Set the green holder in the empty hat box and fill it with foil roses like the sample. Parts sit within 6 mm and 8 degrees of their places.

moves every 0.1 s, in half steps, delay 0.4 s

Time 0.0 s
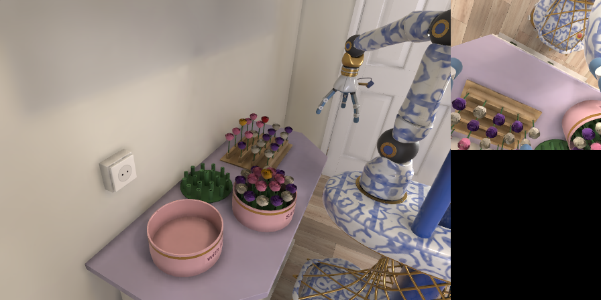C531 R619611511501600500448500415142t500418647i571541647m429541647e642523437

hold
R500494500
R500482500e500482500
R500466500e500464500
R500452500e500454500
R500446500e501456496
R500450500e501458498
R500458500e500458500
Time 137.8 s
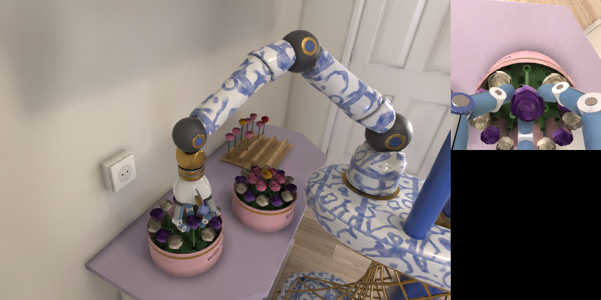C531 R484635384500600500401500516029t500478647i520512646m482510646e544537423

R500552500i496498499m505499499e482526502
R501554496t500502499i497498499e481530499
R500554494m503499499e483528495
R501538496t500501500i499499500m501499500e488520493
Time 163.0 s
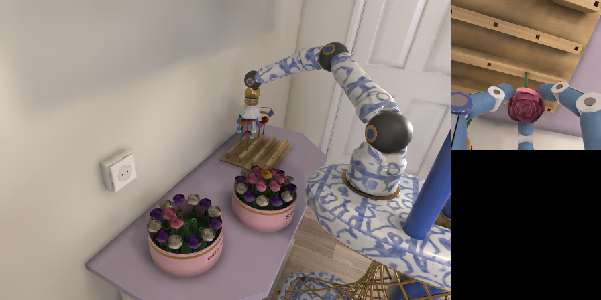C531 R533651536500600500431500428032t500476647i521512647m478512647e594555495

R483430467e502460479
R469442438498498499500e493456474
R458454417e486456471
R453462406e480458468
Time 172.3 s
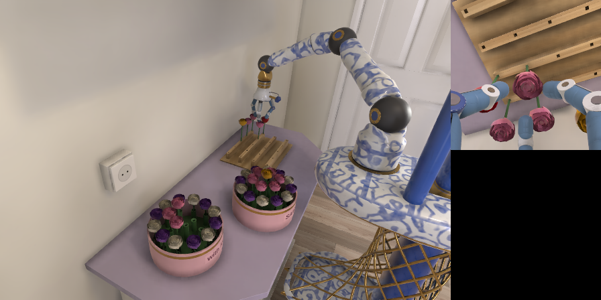C531 R549642565500600500402500481043t500470646i526515646m474515647e609546521

R501542498
R501538498t500502500i498499500m502499500
R500524500t500507500i496498500m504498500
R500512500t500504500m504498500
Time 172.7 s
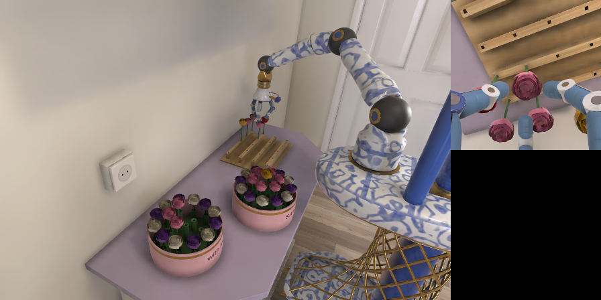C531 R549643565500600500402500481043t500470646i526515646m474515647e608547521

Rt500504500i496498500m504498500
Rt500504500i496498500m504498500
Rm504498500
Rt500501500i498499499m503499499
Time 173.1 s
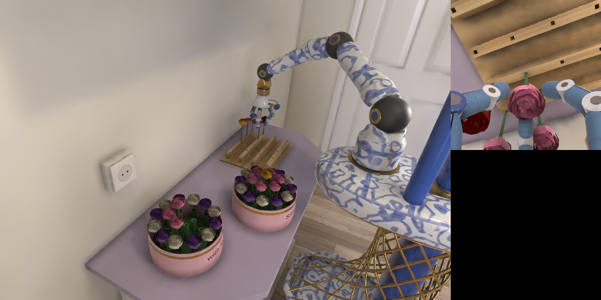C531 R549651565500600500402500481040t500473646i524514646m476514647e607551523

R500498500t500502498i495497497m506496497
R500484500
R500466500m505497498
R499444497t500503499i496498499
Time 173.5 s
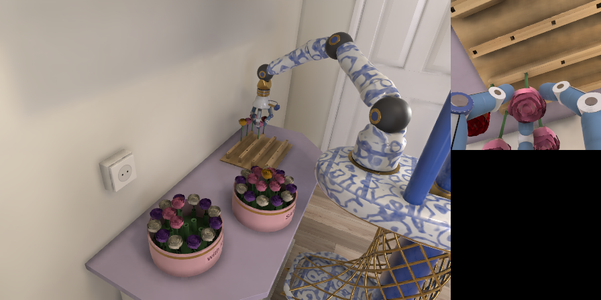C531 R549651564500600500402500481032t500477647i522512647m479512647e607551523

R494430487
R482436458
R470454430
R458466410498498499500e489460468
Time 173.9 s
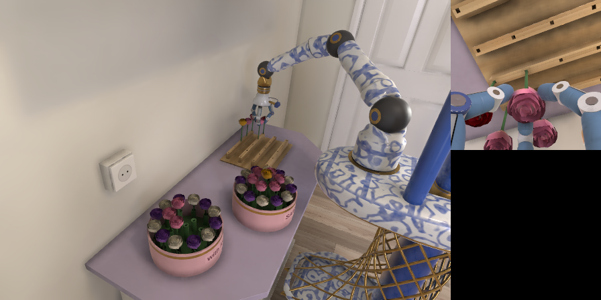C531 R549646565500600500402500481031t500476646i521511645m480511646e608549522

R455470401e485464468
R456474399e482466465
R454476398500498500500e478468463
R454478398
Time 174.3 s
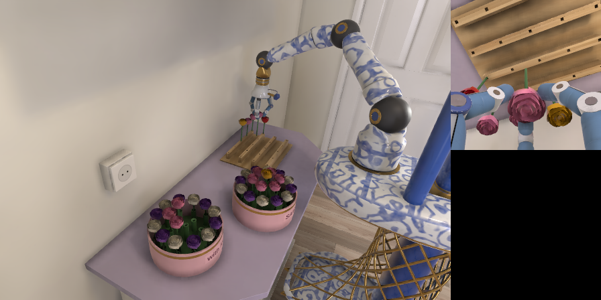C531 R544635554500600501402500481031t500477646i521511646m480511646e608540516

R454480398498498499500
R453482395498498499500
R455482396
R454484398497498501500
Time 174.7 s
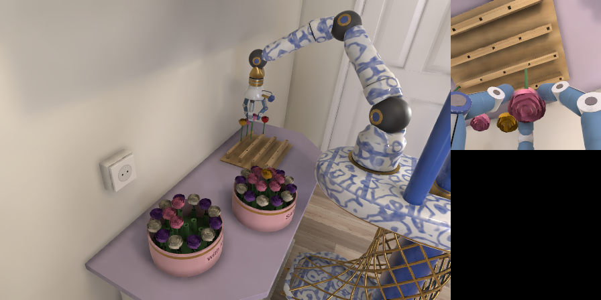C531 R535629533500600501402500479031t500477646i521511646m480511646e604532509

R454484398497498501500e469494470
R454486398m503497499e465498469
R455486396500498500500e462498466
R455486396500498500500
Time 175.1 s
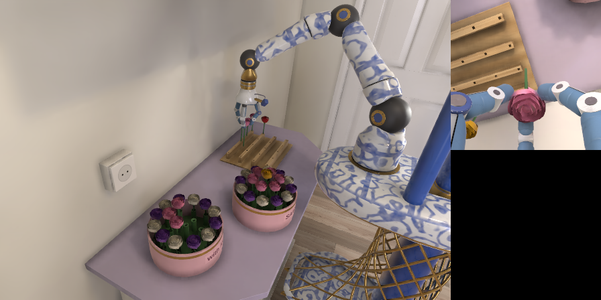C531 R525626511500600501402500478030t500477646i521511646m480511646e597527500

R455486396498496499500
R455488396
R454490398
R454492398
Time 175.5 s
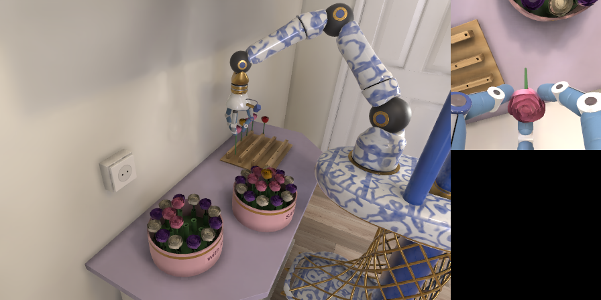C531 R515623490500600501403500477030t500477646i520511646m480511646e589526493

R455492396499498502500e452520457
R455492396e452524457
R457494397500498500500
R457496397500498500500
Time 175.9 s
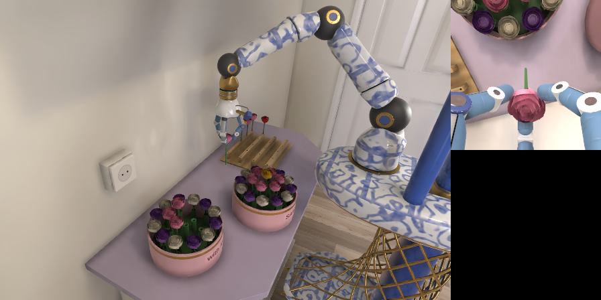C531 R505620468500600500403500476030t500477646i520511646m480511646e579528484

R455498396
R454502398499498502500
R454506398
R458514404499498502500
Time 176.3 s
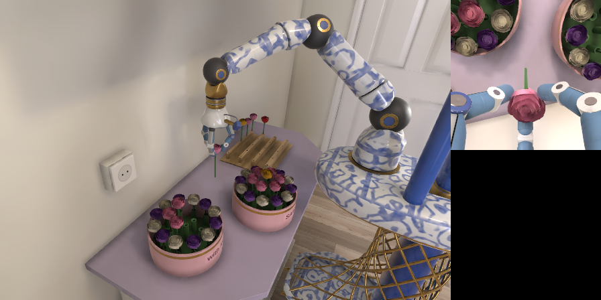C531 R496619449500600500403500474030t500477646i520511646m480511646e569532474

R464524417
R478536448
R490542477
R497530497
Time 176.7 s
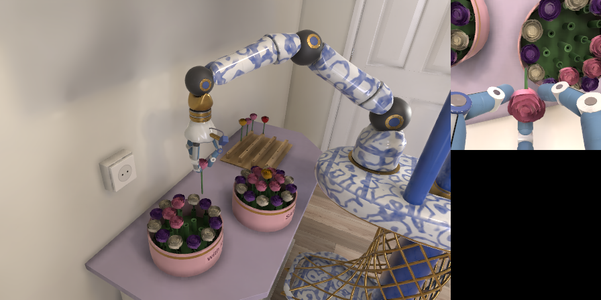C531 R485620424501600500404501473030t500477646i520511646m480511646e558541460

Ri498497499
hold
hold
R500520500e495512507
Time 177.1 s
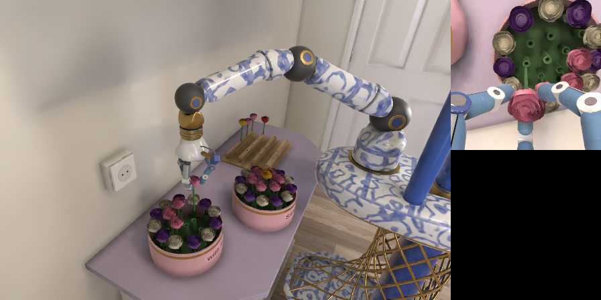C531 R481627415500600500404500473030t500477646i520511646m480511646e553550450

R500542500
R499556502
R500556500
R500556500
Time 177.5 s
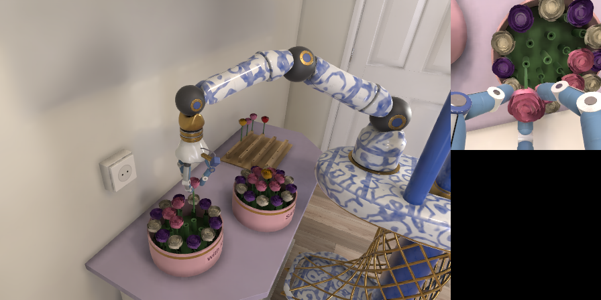C531 R481628415500600500404500473030t500477646i521511646m480511646e552550450

R500554500t500502499i498499499m502498499
R500540500t500501500i499500500m501500500
R500520500t500499500i501500500m500501500
R500506500t500498500i501501500m499501500
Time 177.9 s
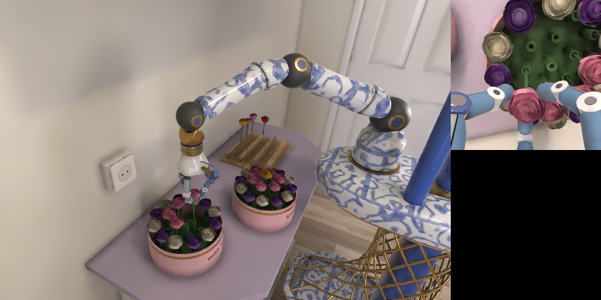C531 R481640415500600500404500473030t500477646i521510646m480511646e550555451

Rt500498500i502501500m498501500
Rt500497500i502501500m497501500
Ri503502500m497502500
R500500500t500498500m496503500
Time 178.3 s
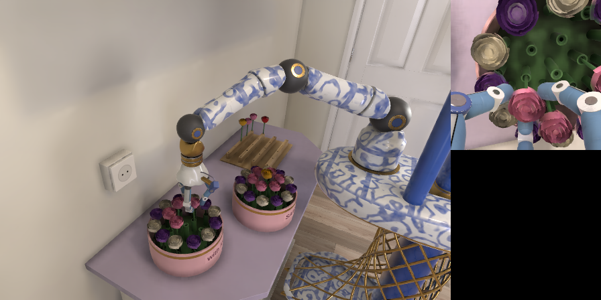C531 R480647415500600500404500473032t500476646i522511646m480511647e549559450

R500496500t500498500i502502500
R502478501
R502456505i501502500
R510448528500498500500t500499500
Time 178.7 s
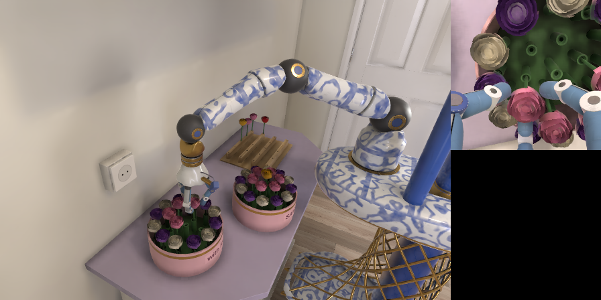C531 R480647415500600500404500473038t500473646i524512646m477513646e549559450

R519448555
R526458581501494498500e530452566
R531470596501490498500e534458578
R533480606500490500500
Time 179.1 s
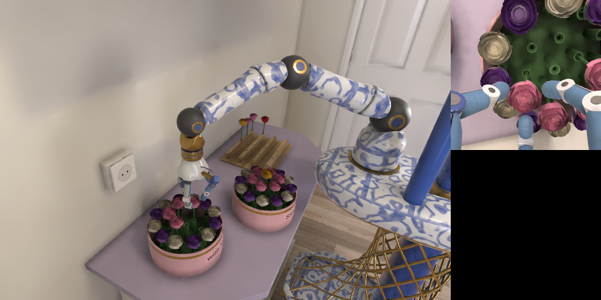C531 R481641416499600500404499472043t500471646i526514646m475515647e550557451

R535484606500490500500
R535488606501488498500
R535492606501488498500
R535496608501490498500
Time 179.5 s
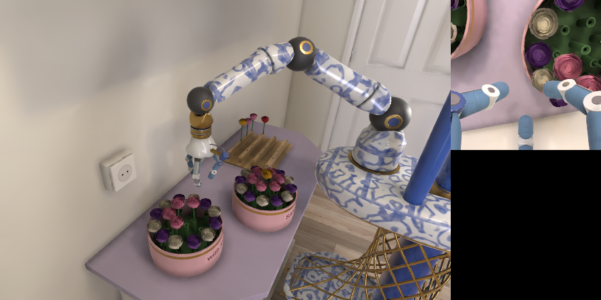C531 R487633433499600500405499468043t500470646i526515646m474515647e556546463

R536496609501490498500
R536498609500488500500e543490560
R535500608500488500500e544494558
R535500606500490500500e541498553
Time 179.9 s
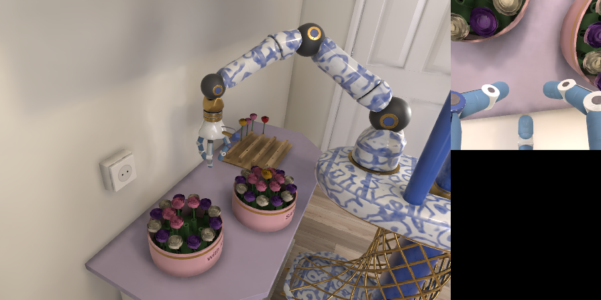C531 R495631456499600500408499460043t500470646i526515646m474515647e565539478

R535502606501490498500
R537502607501490498500
R535504606500488500500
R535506606500488500500
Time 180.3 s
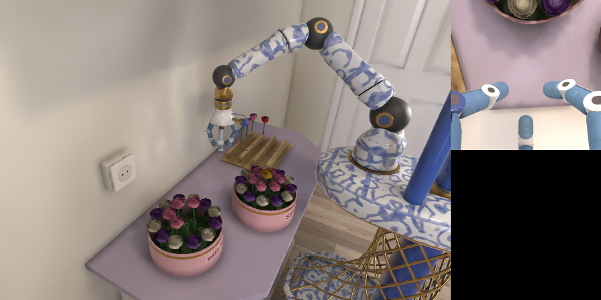C531 R502631479499600500412499452043t500470646i526515646m474515647e575536490

R535506606502490501500
R535506606503490499500e535518542
R535508606503488499500
R535510606500488500500
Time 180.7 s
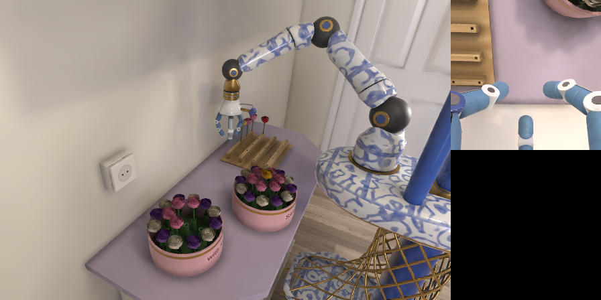C531 R510632501499600499416499445043t500470646i526515646m474515647e583536500

R536510609500490500500
R537512607502490501500
R535514606502490501500
R534514604502488501500
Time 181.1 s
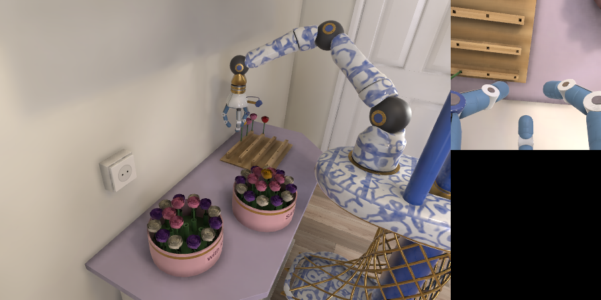C531 R518633524500600500421500438043t500470646i526515646m474515647e591540509

R536516605502488501500
R534520604502490501500e509552532
R532524599503494499500e502558529
R527528579503496499500
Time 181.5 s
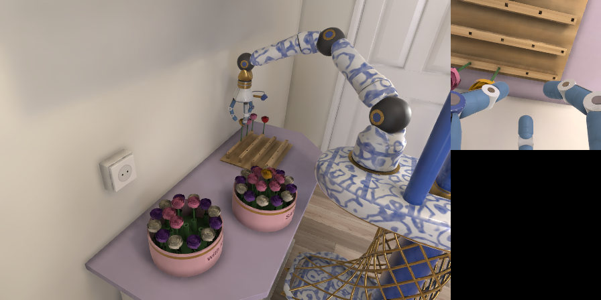C531 R526636546500600499426499433043t500470646i526515646m474515647e596546516

R518526552
R509516527
R503506510
hold
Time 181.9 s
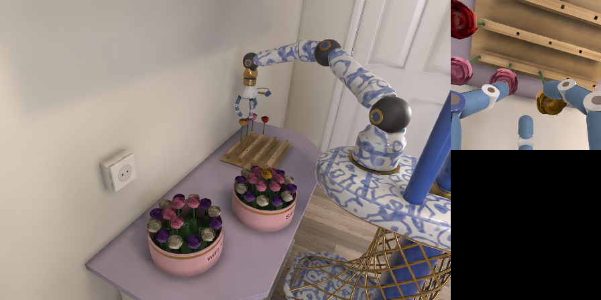C531 R533640567500600499431500428043t500470646i526515646m474515647e598557522

hold
hold
hold
R499500497
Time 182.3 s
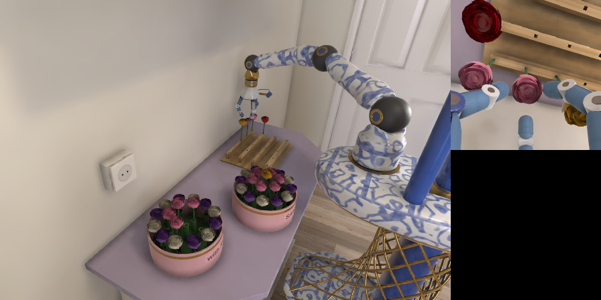C531 R535643573500600500431500427043t500470646i526515646m474515647e597562524

hold
R498498499
hold
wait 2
R500516500
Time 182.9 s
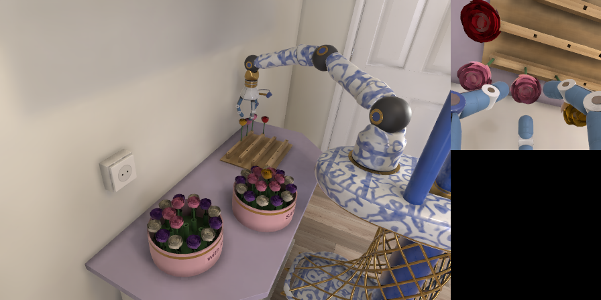C531 R535643572500600500431500428043t500470646i526515646m474515647e597562524

R502532501
R502536501
R500530500t500501500i498499500m502499500
R500520500t500507500i494496500m504498500
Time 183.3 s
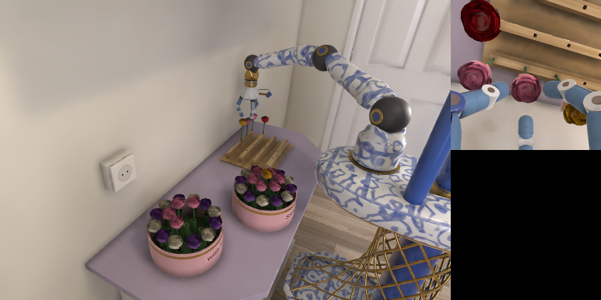C531 R535643572500600500431500428043t500470646i526515646m474515647e597562524

R500512500t500509500i492495500
Rt500504500i496498500m504498500
Rt500503500i496498500m504498500
Rt500501500i498499499m503498499
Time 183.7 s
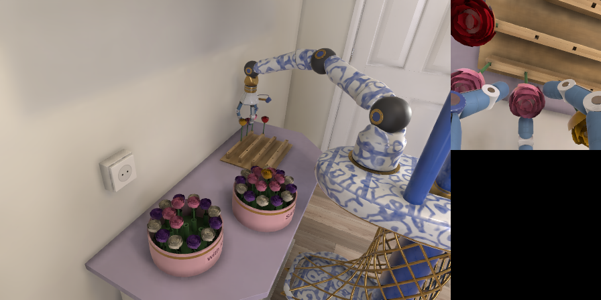C531 R535650572500600500431500428042t500471646i525515646m475514647e597565525

Rt500504499i494497498m505497498
R500496500t500502499i496498498m504498498
R500482500
R500462500t500502499
R500432500
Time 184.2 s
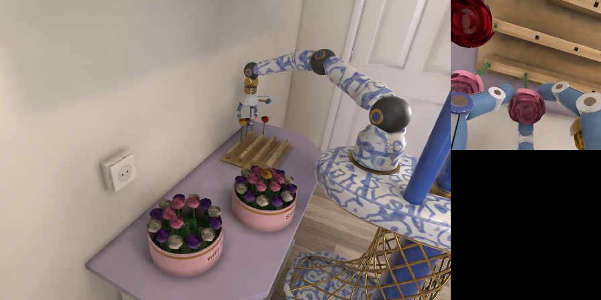C531 R535651572500600500431500428032t500477647i521512647m478513647e596566525

R500406500m503498499
R500390500
R499388497
R498400493t500503499i497498499e500470485
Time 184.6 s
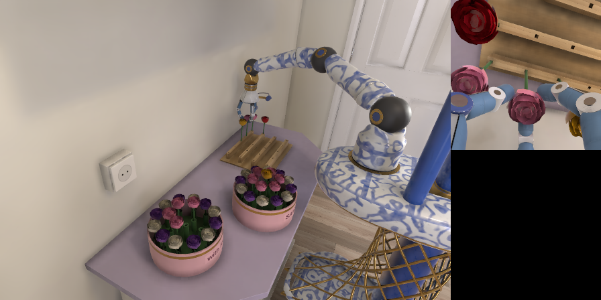C531 R535648572500600500431500428031t500477646i520511646m479512646e597564524

R494416478498500499500t500504499m504498499
R486438447
R476458415
R472474396500498500500t500503499i496497499m504497498
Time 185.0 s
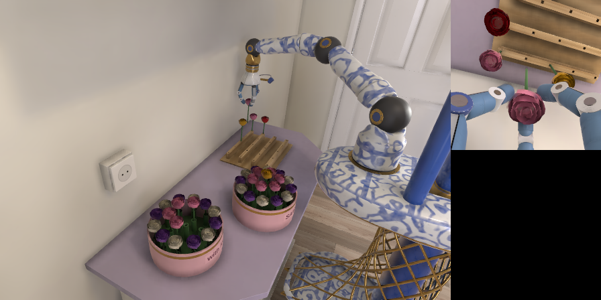C531 R535623572500600501431500428031t500477646i520511646m479512646e597554521

R471482389
R471488389
R469490389497498501500e498464471
R468492386e493472474
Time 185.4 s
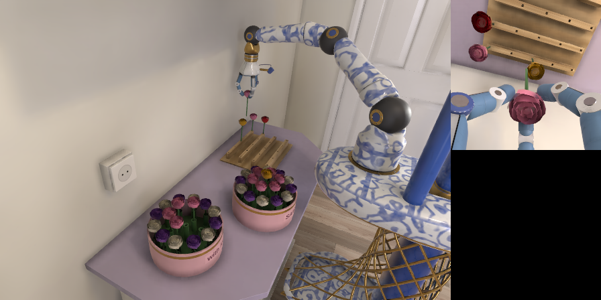C531 R531611559500600501431500428030t500478646i520511646m479512646e599545517

R470494387498498499500
R470496387t500502499i497498498m502498499
R470496387498498499500t500503499
R469498389
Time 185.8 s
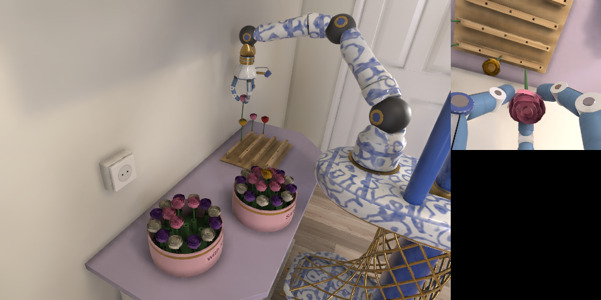C531 R524609536500600501432500427030t500478646i520511646m479512646e600535509

R469500389497498501500
R470502387e471494471
R470502387498498499500e466498472
R469502389i497498499e461500467
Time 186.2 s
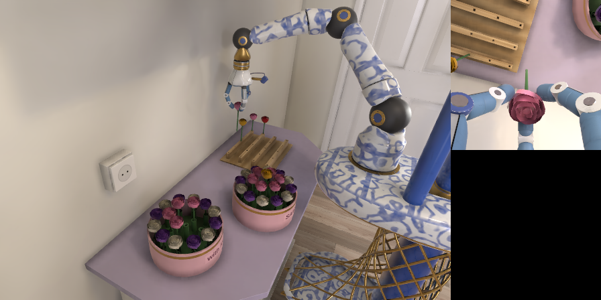C531 R518608512500600501433501426030t500477646i520511646m479512646e596529502

R469504389500498500500
R470506387
R470506387497498501500m503497499
R471508389498498499500
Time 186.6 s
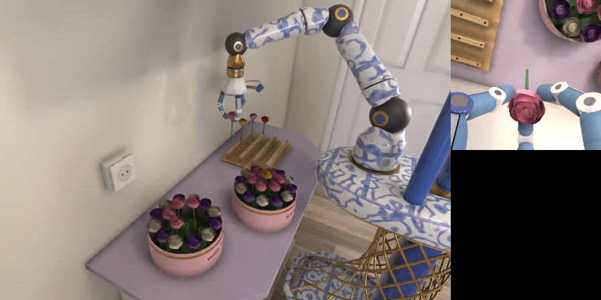C531 R511609488500600500434500425030t500478646i520511646m479512646e590527495

R471510389498498499500
R470512387m503498499e451522455
R471512389499498502500e450526452
R471516389e450530446
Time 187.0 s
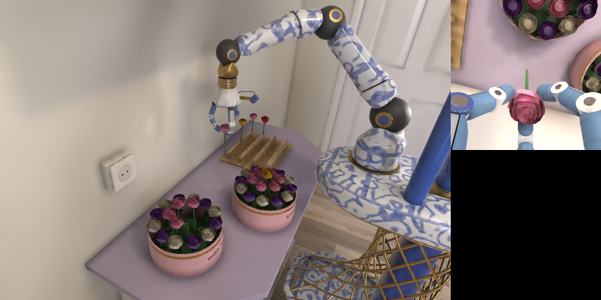C531 R504610465500600500435500424030t500478646i520511646m479512646e581527486

R471518389500498500500
R471520389
R472524392499498502500
R472534396
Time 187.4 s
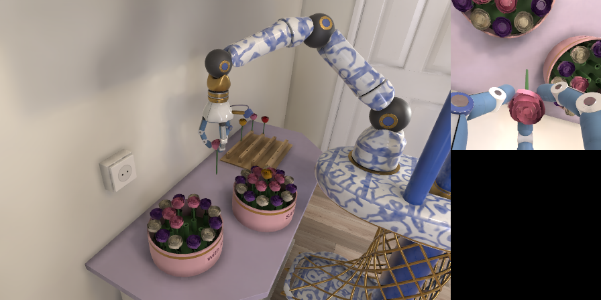C531 R497613441500600500436500423030t500478646i520511646m479511646e570532476

R474542404499498502500
R482546431
R489546461
R496528488
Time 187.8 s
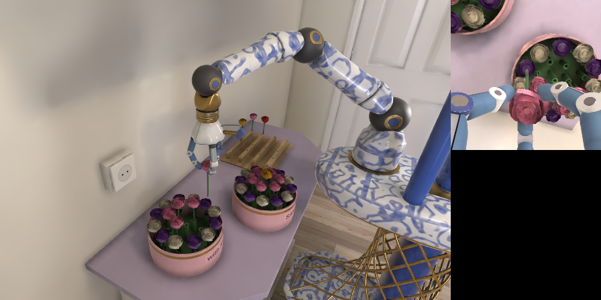C531 R491618418501600500437500423030t500478646i520511646m479511646e559540461

R499510497
R500500500
hold
hold
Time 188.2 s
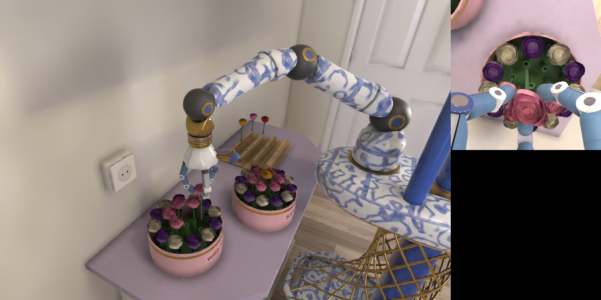C531 R487627405501600500437501422030t500478646i520511646m479511646e553549449

hold
Rt500504498i498497499m503499499
R501498503
hold
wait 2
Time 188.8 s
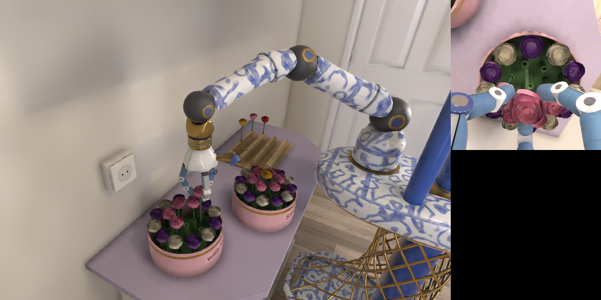C531 R487628405500600500437500422030t500478646i520511646m479511646e553549449

R502522501
R502544501
R502556501i496498499e487526506
R500556500
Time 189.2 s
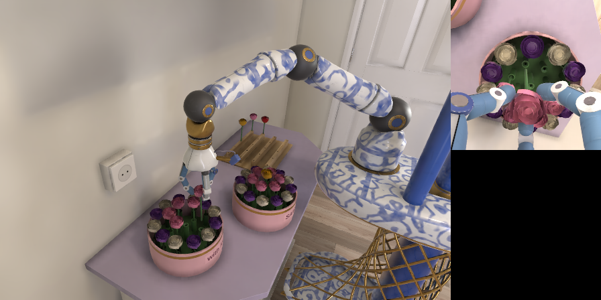C531 R487627406500600500437500422029t500479645i520510646m479512646e553549450

R499558502
R498556499t500502499i497498499
R498540499t500501500i499499500m501499500
R500520500t500499500i501500500m499500500
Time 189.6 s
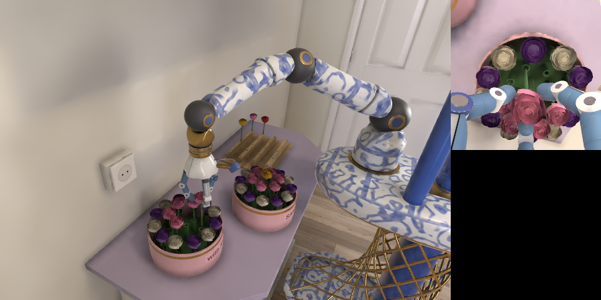C531 R487635406500600500437500422029t500479645i521510646m479512646e552552450

R502508501t500499500i501501500m499501500
Rt500498500i502501500m498501500
Rt500497500i502501500m498502500
Rt500496500i504502500m496502500
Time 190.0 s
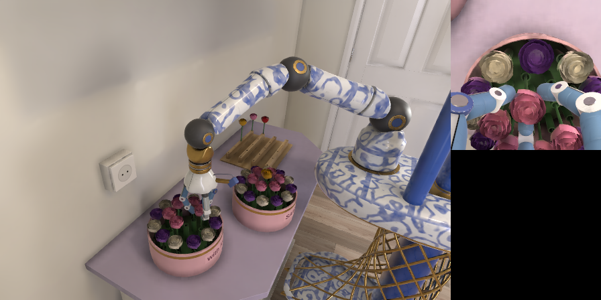C531 R487646405500600500437500422030t500478646i520511646m479512646e549558450

Rt500496500m497502500
R499494502t500496501i503502500
R499474502
R502456507i501501500
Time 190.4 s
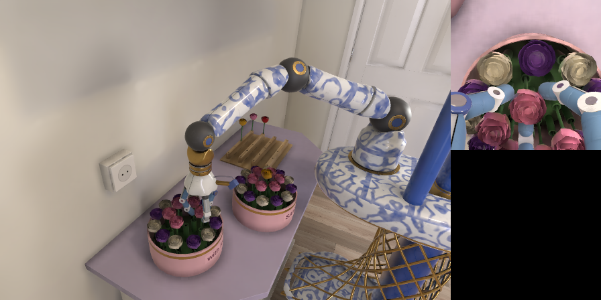C531 R487647406500600500437500422034t500476646i522512647m478513646e549558450

R510448530500502500500t500499500i500501500
R518452559
R524462585500506500500t500499500e528452569
R529474600500510500500
